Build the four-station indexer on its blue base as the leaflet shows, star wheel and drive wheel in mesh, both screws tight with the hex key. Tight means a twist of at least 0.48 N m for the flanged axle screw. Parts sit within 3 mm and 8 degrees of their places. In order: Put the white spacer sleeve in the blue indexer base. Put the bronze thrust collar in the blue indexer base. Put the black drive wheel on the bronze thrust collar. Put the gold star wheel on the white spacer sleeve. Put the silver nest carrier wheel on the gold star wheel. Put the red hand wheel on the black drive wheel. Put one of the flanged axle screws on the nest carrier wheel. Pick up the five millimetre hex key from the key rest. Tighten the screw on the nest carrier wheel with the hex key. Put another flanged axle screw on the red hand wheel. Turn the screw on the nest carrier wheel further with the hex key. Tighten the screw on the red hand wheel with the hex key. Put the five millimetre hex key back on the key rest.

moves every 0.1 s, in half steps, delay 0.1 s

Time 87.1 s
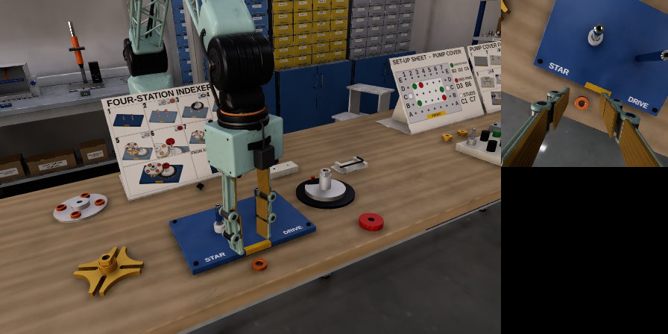C525 R496607397499600502576499565060e456449480

R510514486
hold
hold
hold
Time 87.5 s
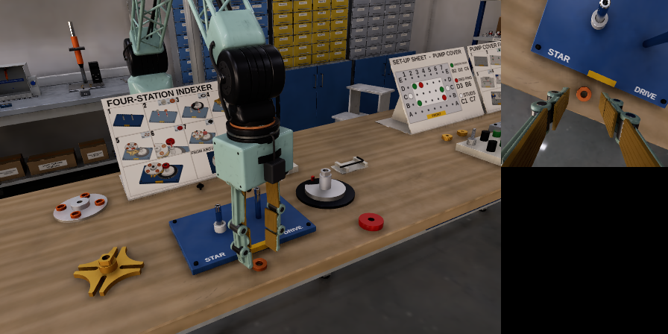C525 R499610394499600501576500566060e458454477

R500506500
R500510500
R500516500
R498520502
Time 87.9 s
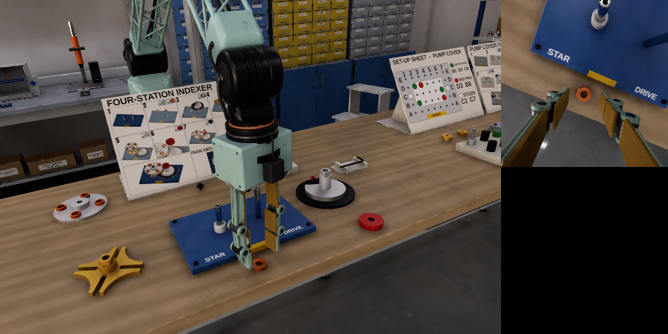C525 R498611394500600500576500565060e458454477

R498522502
R498520500
R500514498
R500510498
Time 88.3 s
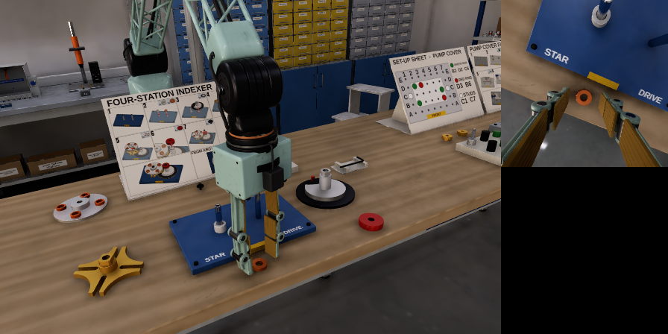C525 R498615394500600500576500565060e458456476

hold
hold
R500500502500500500460
hold
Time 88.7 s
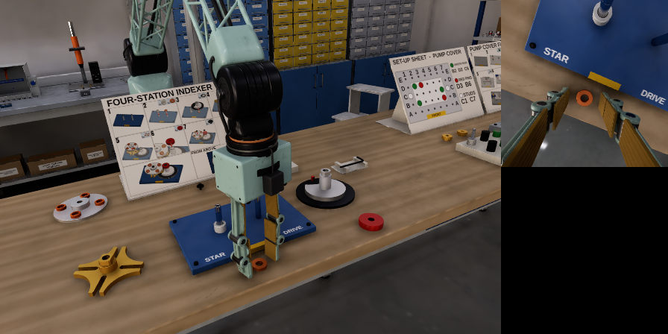C525 R498616394500600500576500565060e458457475

hold
hold
hold
hold
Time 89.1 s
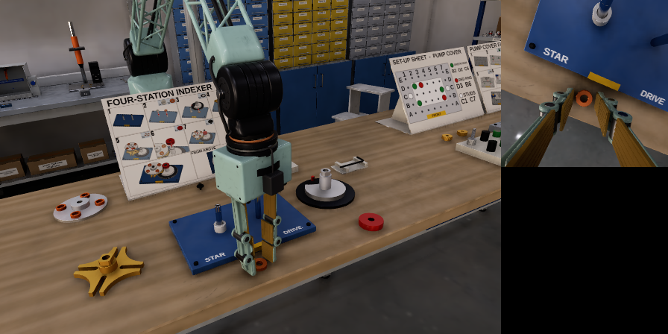C525 R498616394500600500576500565035e458456476

hold
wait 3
R500490500
R500478500
R500458506
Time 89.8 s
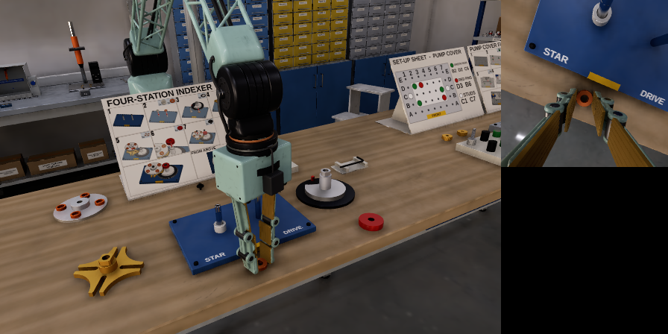C525 R498616394500600500576500565031e458456476

R502444516
R501432536
R501432556
R501434572
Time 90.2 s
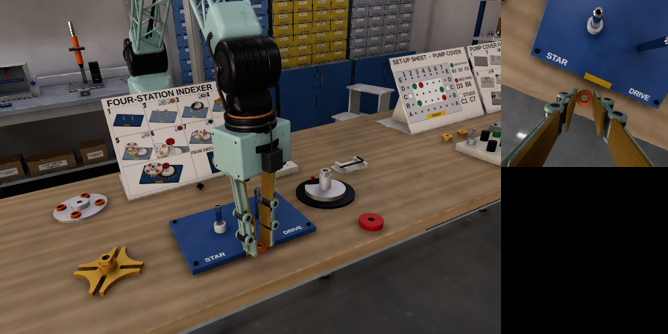C525 R498605397500600499576500565031e457448481

R501436580
R501440586
R501444588
R501462588
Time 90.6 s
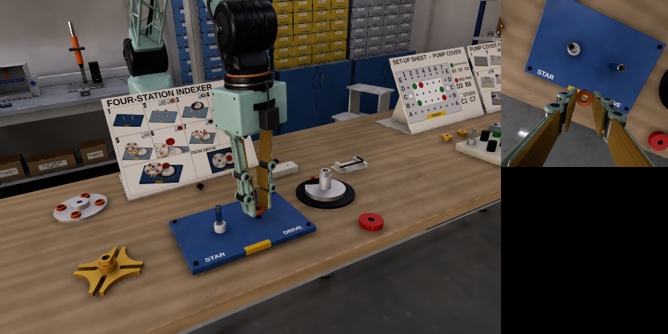C525 R498592413501600498576501565031e455432494

R501482584
R501504566
R501514546
R500516524
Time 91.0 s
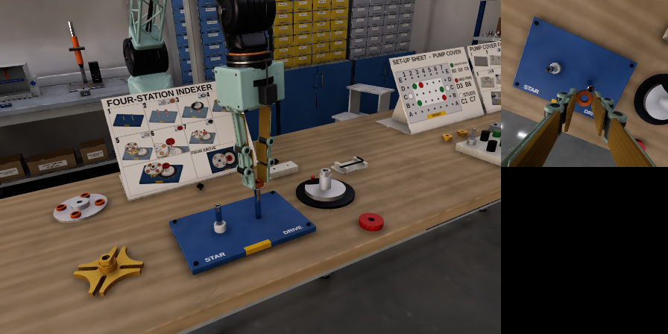C525 R499587430500600498576501565031e454422505

R502510510
R500504502
hold
hold
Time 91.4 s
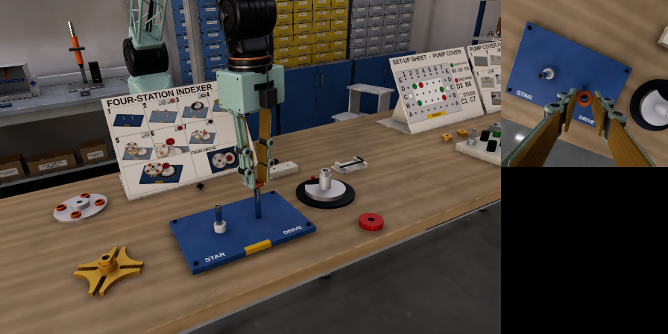C525 R499590433500600500576500565031e455423505

hold
R500502500
R500506500
R498510500500508500500
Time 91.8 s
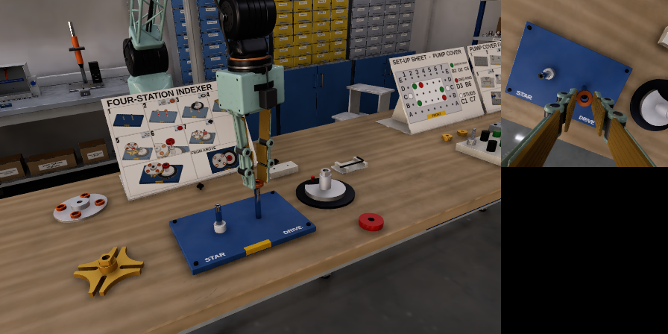C525 R499590433500600500576500565031e455423505

R498512500500518500500
R498512500500530500500
R500510500500536500500
R500508500500532500500
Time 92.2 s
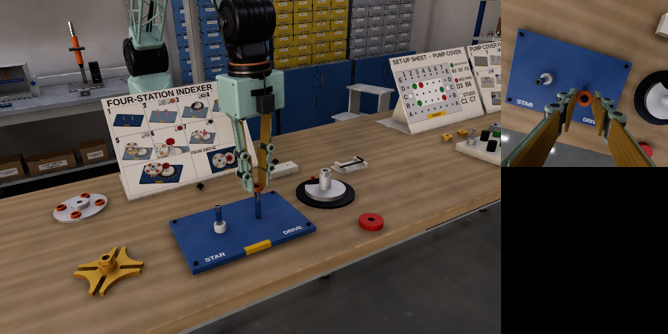C525 R498592433500600500585500553031e456424504

R500506500500522500500
R500504500500512500500
hold
hold
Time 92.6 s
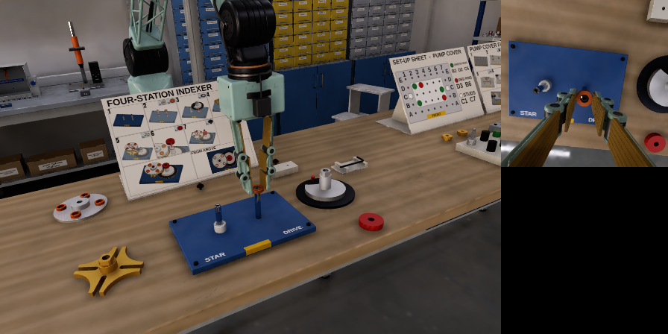C525 R498593433500600500591500540031e456424503

hold
R500506500
R500512500
R500526500
R500534500
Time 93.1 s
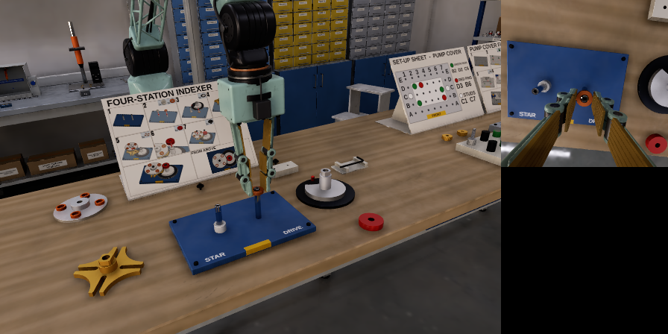C525 R498595433500600501591500541031e456425503

R500540500
R498540500
R498540500
R500542500
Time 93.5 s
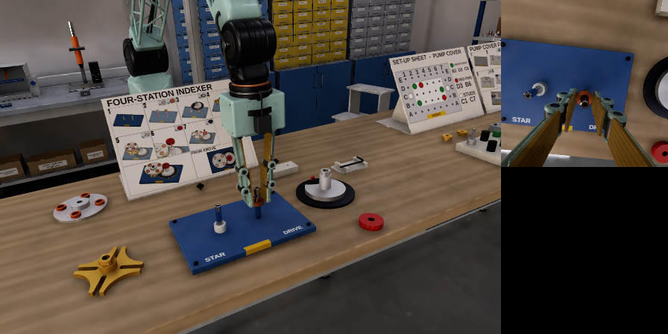C525 R498603433500600501591500541031e458429499

R500536500
R500532500
R500524500
R500516500
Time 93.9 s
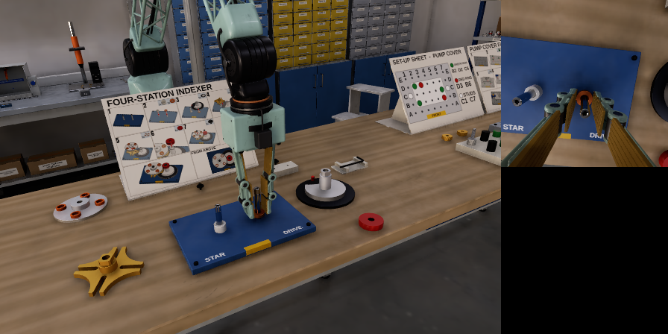C525 R498611433500600501591500541031e460434496

R500508500
R500506500
hold
hold
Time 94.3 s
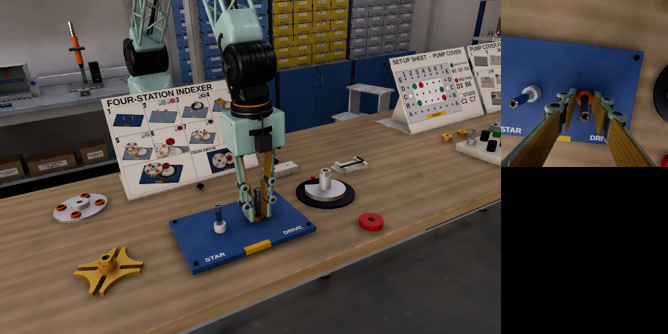C525 R498613433500600500591500541031e461435495

R500504500500500500513
hold
hold
hold
R500498500
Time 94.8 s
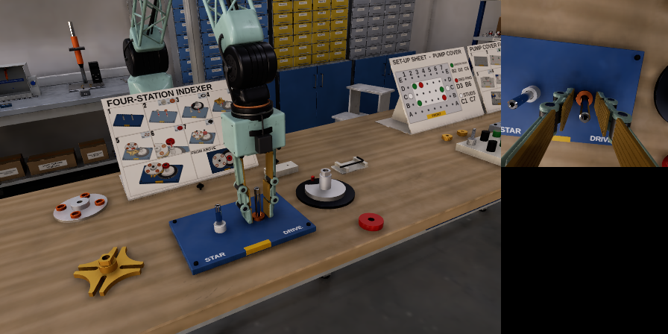C525 R498613433500600500591500541044e461435495

hold
R500494502500502500500
R500484508500506500500
R502468524500518500516
R505450544500536500500
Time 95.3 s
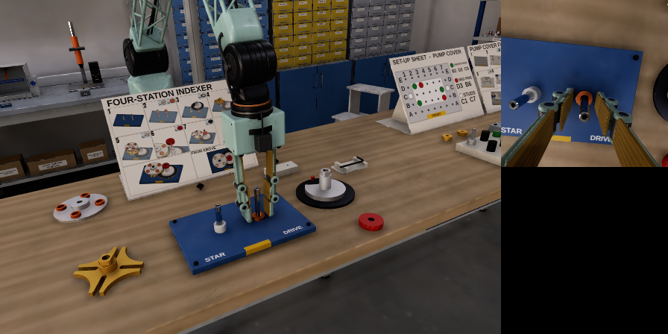C525 R498612433500600500592500539044e461434496

R507440566500552500500
R509436582500566500500
R523446584502572500500
R543458571504574500500
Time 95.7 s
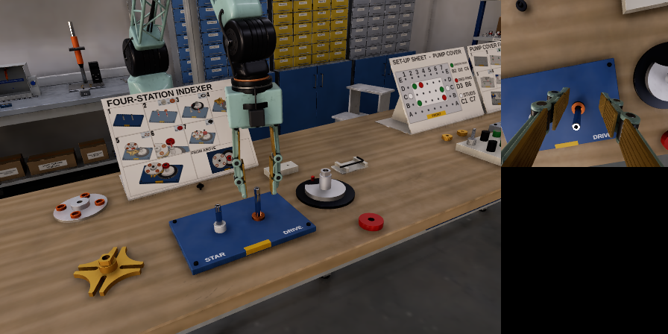C525 R500601445501600499600499506060e459423507

R567474551504572502500
R587488537504570502500
R600498526504568500500
R606502520504570500500
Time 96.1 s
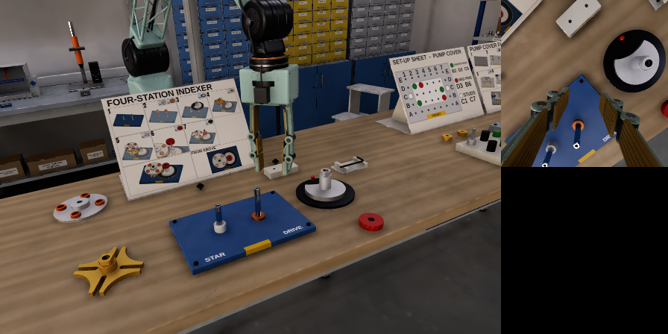C525 R512594457500600499589499455060e465418517

R608500520502570498500
R608502520500568498500
R598502519500564496500
R576500513500548496500
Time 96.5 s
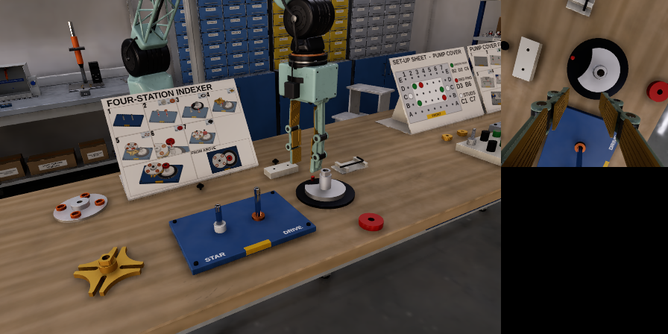C525 R534594462498600500557501417060e477424520

R548500509500530496500
R522500504500514496500
hold
hold
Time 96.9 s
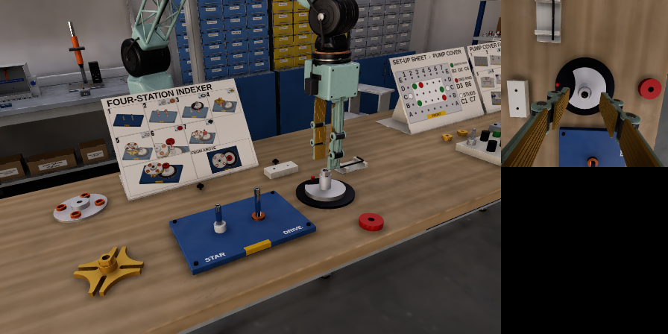C525 R545594464499600500534500406060e484428522

R500500500500500498500
hold
hold
R500506500
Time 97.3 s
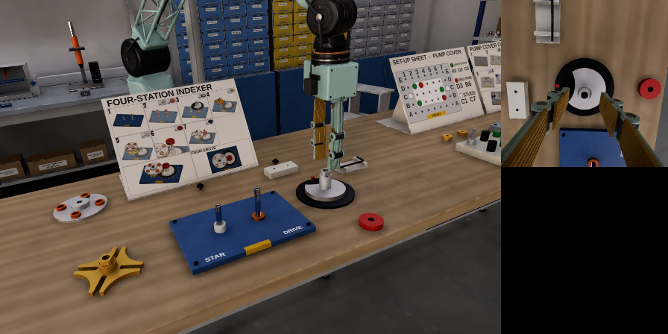C525 R545594464500600500533500406060e483427522

R500512500
R500524500500502500500
R500532500
R500538500
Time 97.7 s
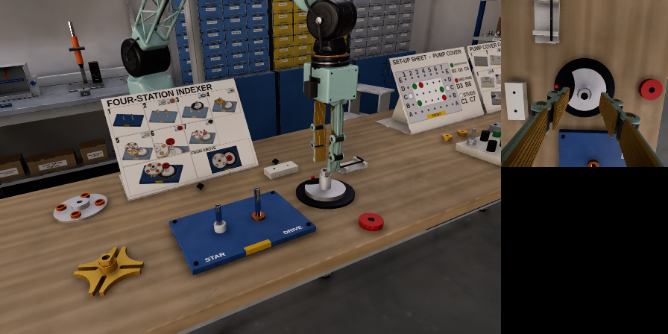C525 R545596464500600500533500406060e484428521

R500540500
R500540500
R500540500
R500532500
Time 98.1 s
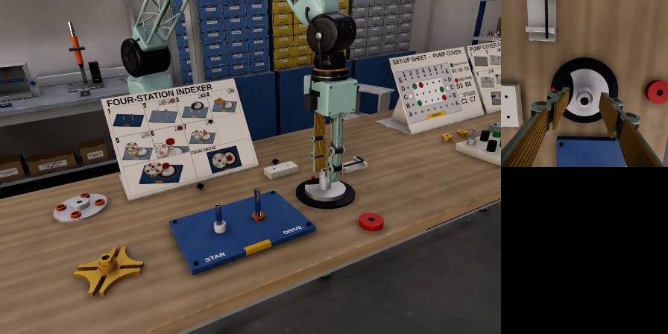C525 R545604464500600500532500405060e487433518

R502520500
R500510500
hold
hold
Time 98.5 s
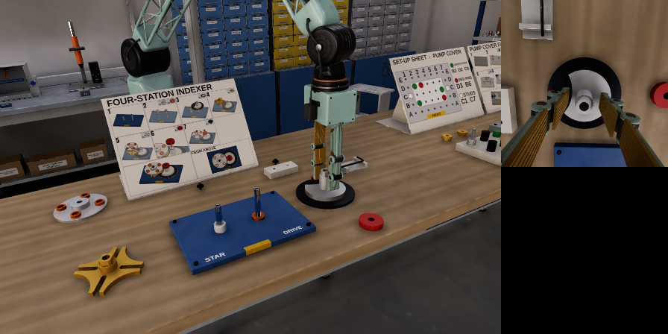C525 R545609464500600500532500405060e489436516

R500500500500500500460
hold
hold
hold
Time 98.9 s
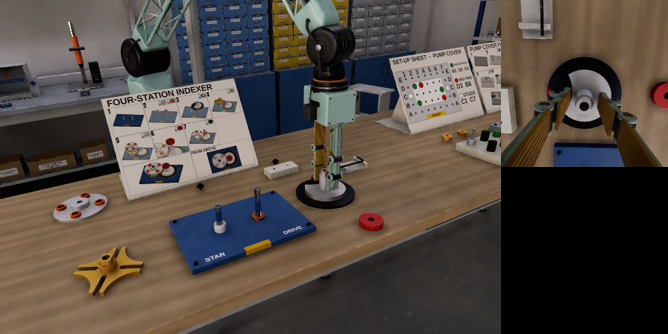C525 R545610464500600500532500405047e489436516

hold
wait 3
R498490500
R494476498500496500500
R484452488500484500500
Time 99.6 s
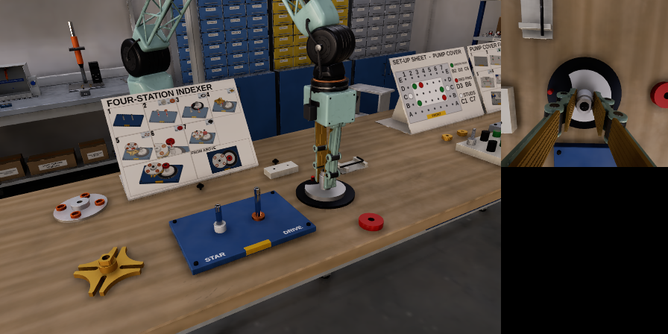C525 R545609464500600500532500405031e489435517

R470434478500470500500
R453418467500454500500
R439416461500444500500
R433416457500438500500
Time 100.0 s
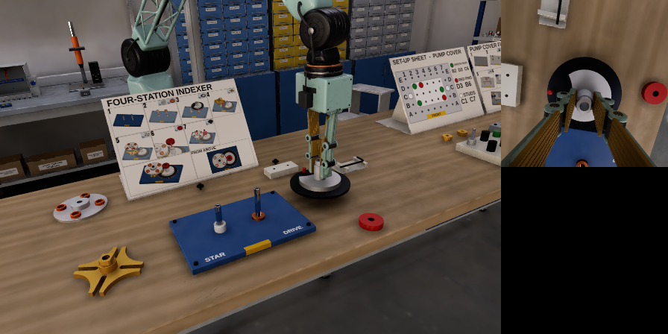C525 R539598460500600500551500414031e481428518

R431422455500436500500
R429432453500436502500
R427444449500436502500
R421468445498438502500
